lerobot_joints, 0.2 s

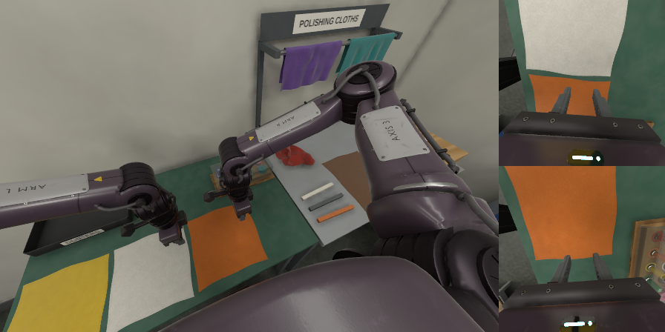R joints 103 29 -121 114 -63 1 82, 398 -107 113, 0 1 -100, 100 0 0, 42. L joints 102 29 -119 113 -64 0 82, 399 103 113, 1 0 -100, 100 0 1, 42. Torso joints 796. Base. Camera 126 -32 684, 61 -25 -75, -38 -92 0
{"right_j1.pos": 103.0, "right_j2.pos": 28.8, "right_j3.pos": -121.3, "right_j4.pos": 113.6, "right_j5.pos": -62.5, "right_j6.pos": 0.7, "right_j7.pos": 82.0, "right_grip.pos": 38, "left_j1.pos": 101.5, "left_j2.pos": 29.0, "left_j3.pos": -119.4, "left_j4.pos": 113.4, "left_j5.pos": -64.3, "left_j6.pos": -0.3, "left_j7.pos": 81.9, "left_grip.pos": 38, "t1.pos": 796.0, "forward.pos": 0.0, "left.pos": 0.0, "turn_left.pos": 0.0}

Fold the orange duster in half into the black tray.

{"right_j1.pos": 102.9, "right_j2.pos": 28.3, "right_j3.pos": -121.2, "right_j4.pos": 112.9, "right_j5.pos": -62.5, "right_j6.pos": 1.0, "right_j7.pos": 81.9, "right_grip.pos": 38, "left_j1.pos": 101.4, "left_j2.pos": 29.1, "left_j3.pos": -119.5, "left_j4.pos": 112.9, "left_j5.pos": -64.1, "left_j6.pos": -0.1, "left_j7.pos": 81.3, "left_grip.pos": 38, "t1.pos": 796.0, "forward.pos": -27.6, "left.pos": -22.3, "turn_left.pos": -0.2}
